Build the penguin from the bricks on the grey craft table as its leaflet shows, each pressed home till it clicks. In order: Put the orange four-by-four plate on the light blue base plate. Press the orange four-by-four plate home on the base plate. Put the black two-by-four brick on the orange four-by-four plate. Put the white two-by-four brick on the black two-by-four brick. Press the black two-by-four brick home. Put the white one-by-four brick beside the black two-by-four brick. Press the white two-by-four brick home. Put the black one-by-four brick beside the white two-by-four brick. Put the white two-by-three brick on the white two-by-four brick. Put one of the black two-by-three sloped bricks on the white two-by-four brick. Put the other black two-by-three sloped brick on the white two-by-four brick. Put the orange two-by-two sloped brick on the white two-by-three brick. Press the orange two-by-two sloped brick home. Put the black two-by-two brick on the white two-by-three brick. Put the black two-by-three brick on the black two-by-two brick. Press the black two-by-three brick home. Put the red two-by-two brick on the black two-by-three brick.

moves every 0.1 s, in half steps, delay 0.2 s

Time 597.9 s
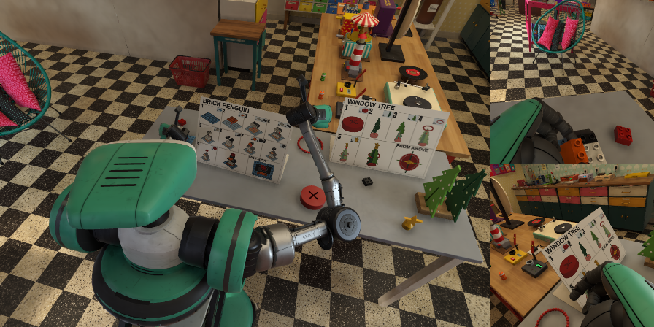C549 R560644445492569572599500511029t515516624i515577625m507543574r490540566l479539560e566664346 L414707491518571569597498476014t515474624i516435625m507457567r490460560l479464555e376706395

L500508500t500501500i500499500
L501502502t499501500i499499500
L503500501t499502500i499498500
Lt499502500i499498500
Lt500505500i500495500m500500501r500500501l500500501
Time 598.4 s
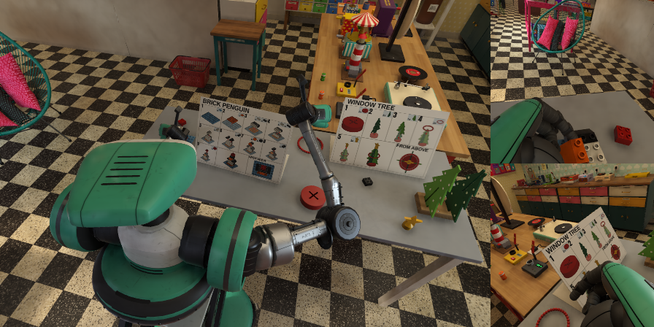C549 R560644446492569572599500511029t515516624i515577625m507543574r490540566l479539560e566664346 L414707491519570568597498476018t515477624i516432626m507457567r490460560l479464555e376707395

L500500500t500507500i499489500m500500504r500500502l500499502
Li499488500m500500505r500499503
L500496500i498490499m500500505r500499503l500498502
L500490500t500501500i499498500r500500502l500498502
L500480500i500502500m500500502r500500502l501499501
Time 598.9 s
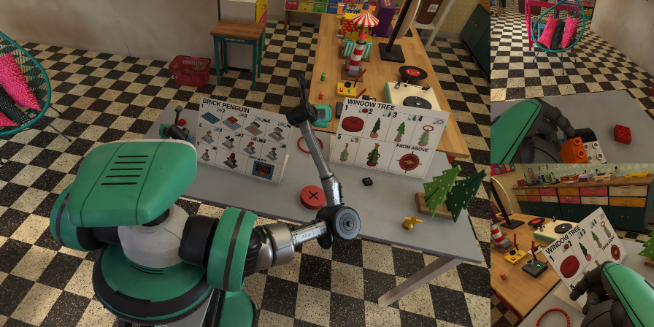C549 R560644446492569572599500511029t515516624i515577625m507543574r490540566l479539560e566664346 L414707491519571568597497476031t515484624i515420625m506457572r490459563l479462558e377706395

L500472500i500504500r500500502l501499501
L500466500r500500502
L503472501495500498500i500501500l500500501
L507482501487502498500
L513490500479502495500
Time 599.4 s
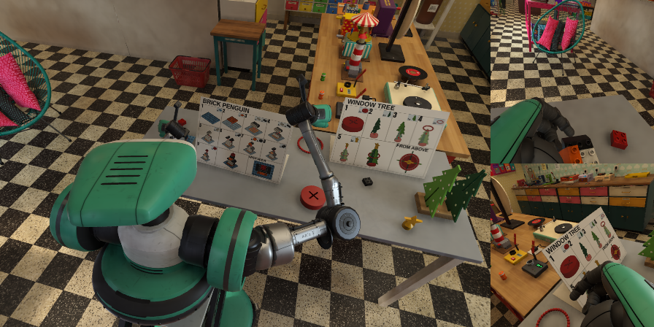C549 R560644446492569572599500511029t515516624i515577625m507543574r490540566l479539560e566664346 L415700491519572567597497476030t515484624i515423625m506457574r490459566l479461559e378704397

L520492499476502492500
L523494497476502492500e526476525
L521496498477502494500
L517496498481502494500
L512498498487502496500
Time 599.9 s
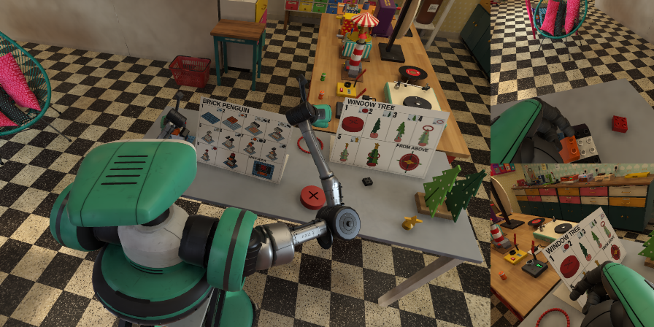C549 R560644446492569572599500511029t515516624i515577625m507543574r490540566l479539560e566664346 L419698490524582552596486476030t515484624i515422625m506457574r490459566l479461560e385699403

hold
L502500499497500499500
hold
hold
L500504500
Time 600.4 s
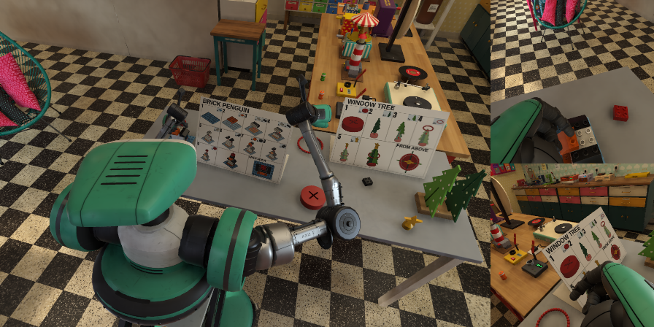C549 R560645446492569572599500511029t515516624i515577625m507543574r490540566l479539560e566664346 L421698489526585546596483476030t515484624i515422625m506457574r490459566l479461560e387698404

L500512500
L500518500
L500518500
L500520500
L499520498
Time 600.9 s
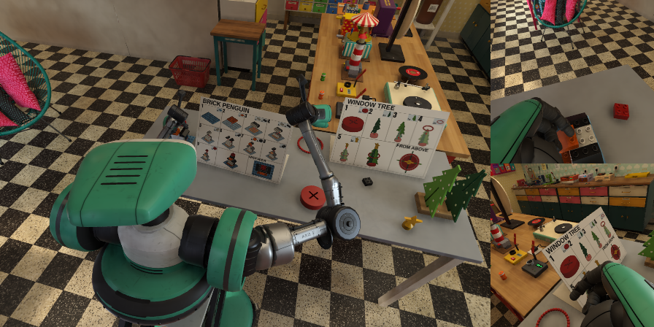C549 R560645446492569572599500511029t515516624i515577625m507543574r490540566l479539560e566664346 L421701490526585546596483477029t515484624i515423625m506457574r490459566l479461560e387699403

L499520498498502501500
L501518502
L503510501i498496501
L503500501
L501482502i497495501
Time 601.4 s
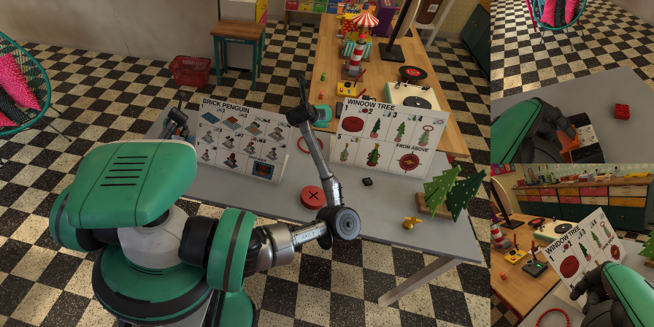C549 R560644445492569572599500511029t515516624i515577625m507543574r490540566l479539560e566664346 L421702489526585547596485476028t515484624i516425625m506457574r490459566l479461560e387699403

L500466500
L500470500i499499500
L499486498i501502499
hold
Li501501500
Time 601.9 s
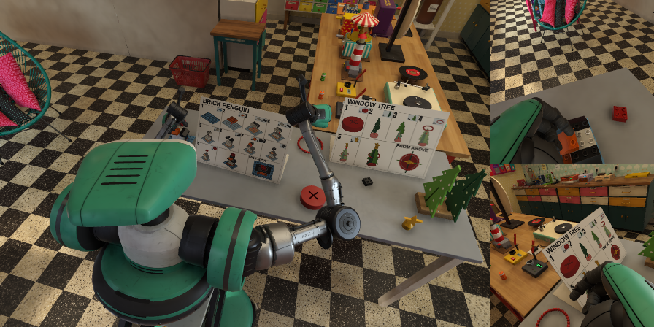C549 R560644445492569572599500511029t515516624i515577625m507543574r490540566l479539560e566664346 L421697489526585546596483476030t515484624i514422626m506457574r490459566l479461560e388697405

R503498501t500497500i500503500 L500498500
R512484501t500491500i500509500 L490482498503502501500
R526472502t500486500i500514500 L480464497505506502500
R552470504497498499500t500488500 L465444493510510502500
R579478508 L457430491513512502500e457486504
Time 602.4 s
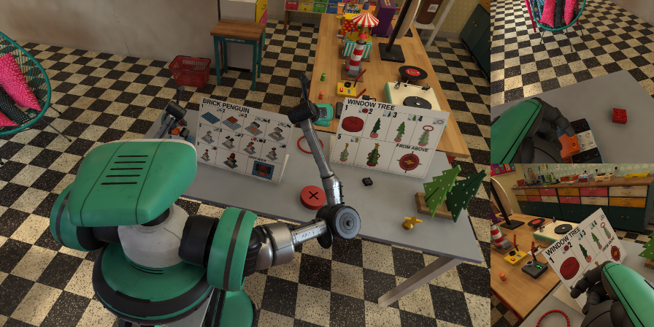C549 R563642446492569572599500511041t515508624i515586626m507543574r490540566l479539560e566663347 L419693489527584547595484474030t515484624i515422625m506457574r490459566l479461560e386697405

R600486511497498499500 L451418492513514504500e451480505
R609494511497498499500 L446410492514514506500e454478506
R614500510 L443408491515516503500e455478505
R613506509497498499500 L445408490517516502500e456476503
R610516503 L445408490517516502500
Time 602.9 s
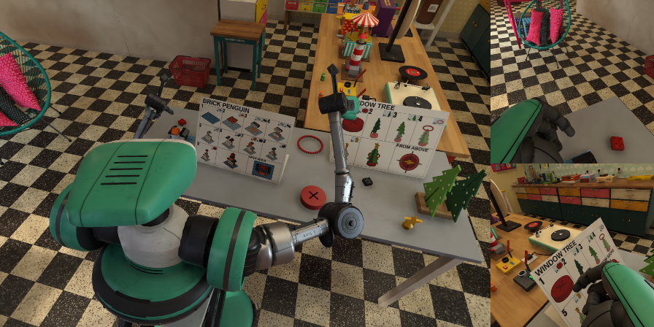C549 R588639449490572569599500514051t515501624i515592625m507543574r490540566l479539560e567660346 L407672487530579553591492460030t515484624i515423626m506457574r490459566l479461560e374692406

R605528495499500498500 L446410492514514502500
R602546483499500498500 L449418493514514502500
R593558474497498499500 L456428494513512500500
R579570465497498499500 L468446494510510502500
R566580459 L478462496507506501500
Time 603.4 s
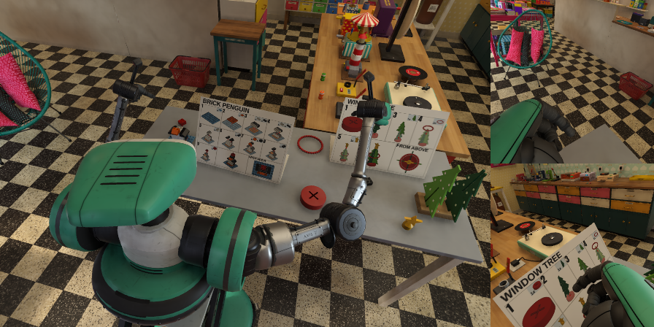C549 R615648446489573567599501516051t515501624i515592625m507543574r490540566l479539560e568659343 L394650485537572559585499448030t515484624i515423626m506457574r490459566l479461560e366686407

R555588453497500499500 L487480498
R547588451497498499500
R539590450496498497500
R535592450497498499500
R533594451497498499500
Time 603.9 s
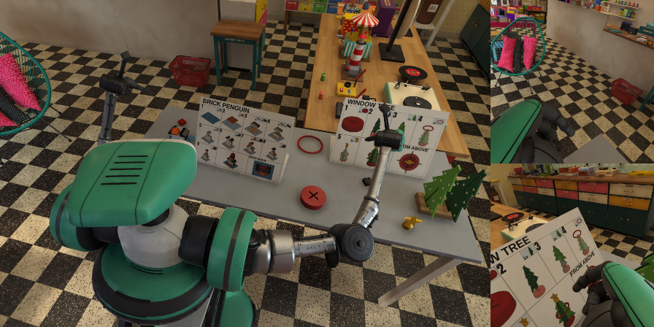C549 R629671435489575565599500517051t515501624i515592625m507543574r490540566l479539560e571663327 L391644485538570560584501446030t515484624i515423626m506457574r490459566l479461560e365684407

R532596454497496499500
R529600460
R524602465496498500500
R518594475
R511584483497498499500
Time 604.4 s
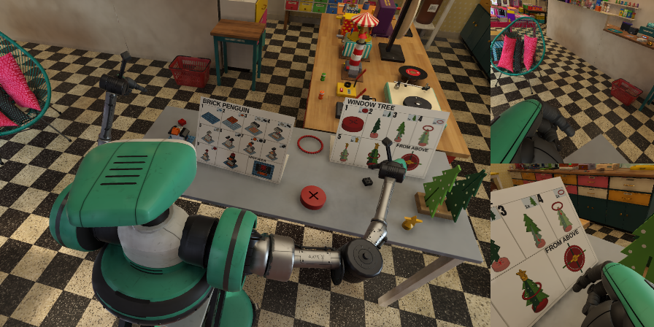C549 R637696424488577563598500520051t515501624i515592625m507543574r490540566l479539560e571661317 L391645485538570560584501446030t515484624i515423626m506457574r490459566l479461560e365684407

R505566493
R501546497
R500522500
R499508498
hold
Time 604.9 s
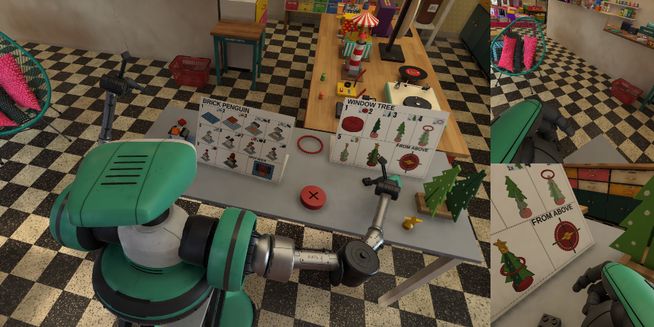C549 R638712421487577562598500520051t515501624i515592625m507543574r490540566l479539560e570665317 L391645485538570560584501446030t515484624i515423626m506457574r490459566l479461560e365684407

hold
hold
hold
R500498500
R501496502
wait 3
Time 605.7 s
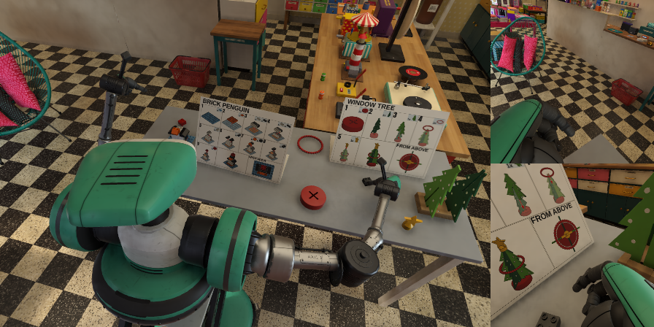C549 R638712421487577562598500520051t515501624i515592625m507543574r490540566l479539560e570665318 L391645485538570560584501446030t515484624i515423626m506457574r490459566l479461560e365684407

R497512506t500505500i500495500
R495524516
R492536524498500501500t500505500i500495500
R492540529t500505500i500495500
R492538527t500505500i500495500
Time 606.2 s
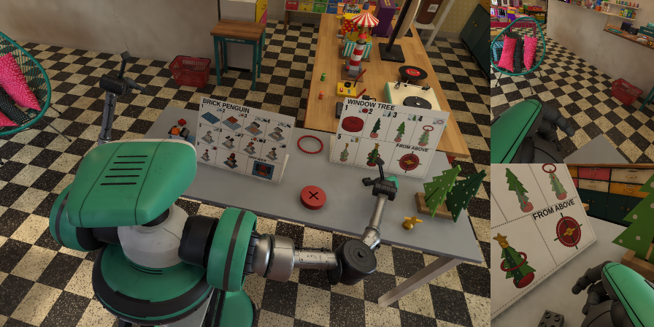C549 R637716424487578562598500520044t515506624i515587625m507543574r490540566l479539560e570669321 L391645485538570560584501446030t515484624i515423626m506457574r490459566l479461560e365684407

R493532522t500504500i500495500
R494522514t500504500i500495500
R496514509t500504500i500495500
Ri500495500
R500502500t500504500i500495500
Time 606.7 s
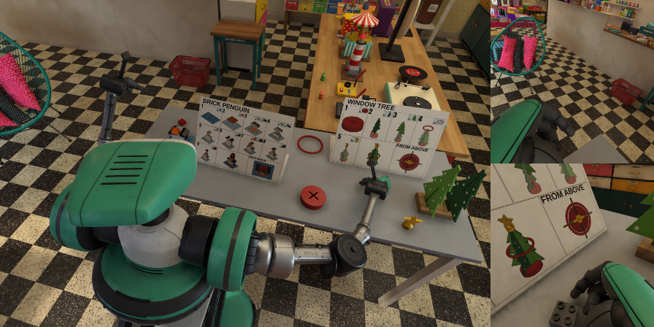C549 R636724430487578561598500520034t515512624i515579625m507543574r490540566l479539560e568675326 L391645485538570560584501446030t515484624i515423626m506457574r490459566l479461560e365684407

R500500500t500504500i500495500
Rt500504500i500495500
Rt500504500i500495500
Rt500504500i500495500
Rt500504500i500495500
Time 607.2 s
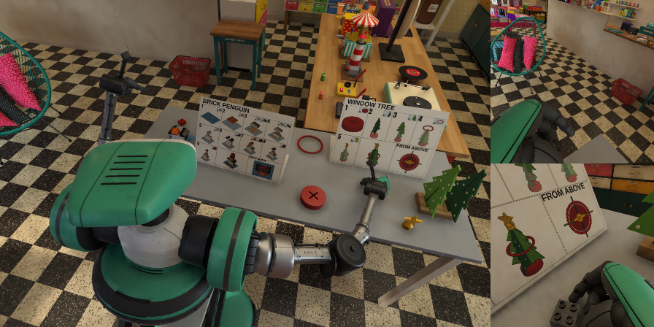C549 R636724430487578562598500520024t515518624i515571625m507543574r490540566l479539560e568675327 L391645485538570560584501446030t515484624i515423626m506457574r490459566l479461560e365684407

Rt500504500i500495500
Rt500504500i500495500
Rt500505500i500494500
Rt500506499i501493498
Rt501519495i503481493m500500498r500501498l500500498
Rt503531489i506471487m500500497r500500497
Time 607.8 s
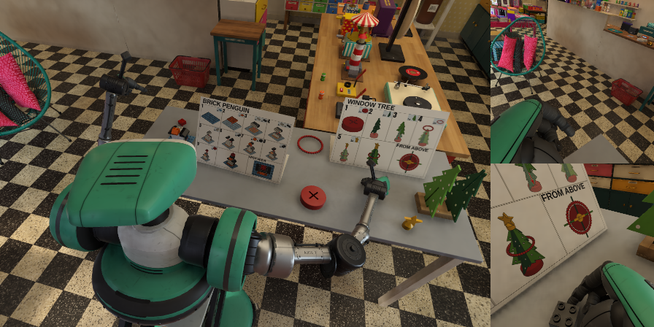C549 R636724430487578562598500520017t515522625i515566626m507543574r490540566l479539560e568675327 L391645485538570560584501446030t515484624i515423626m506457574r490459566l479461560e365684407

Rt504534488i506469486m500500497r500500497l501500497
Rt503534487i506468485m500500497r500500497
Rm500500497r500500497l501501498
Rl502497500
hold
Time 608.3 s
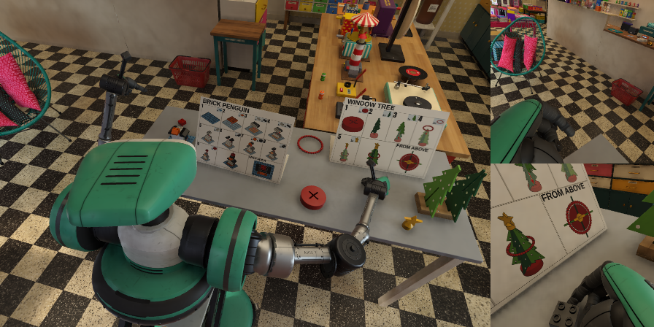C549 R636724430487578561598500520014t515524624i516564625m507543570r490540562l479540556e568675327 L391645485538570560584501446030t515484624i515423626m506457574r490459566l479461560e365684407

Rt504533488
hold
Rt505533488
hold
hold
hold
